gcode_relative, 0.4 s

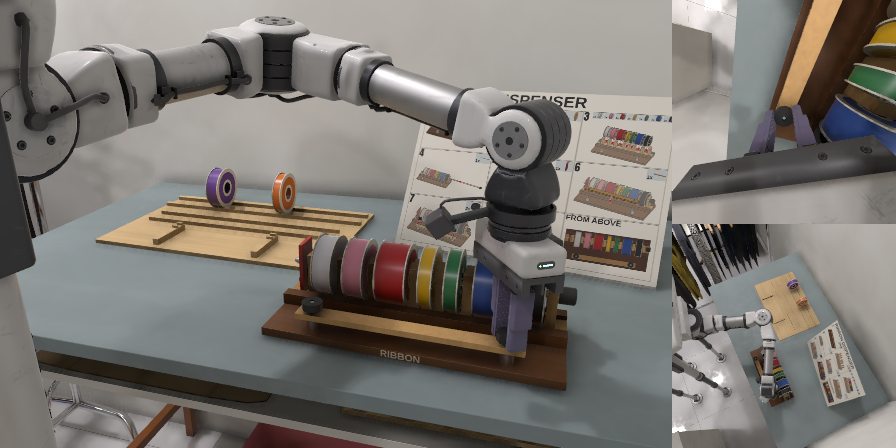R 522 -404 52, 0 0 -100, 77 64 0, 24. Base. Camera -62 -500 383, 83 45 -33, 47 -88 -2

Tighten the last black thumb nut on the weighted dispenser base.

G91 G1 X0.0 Y0.0 Z0.0 A0.0 B0.0 C1.3 S40.0
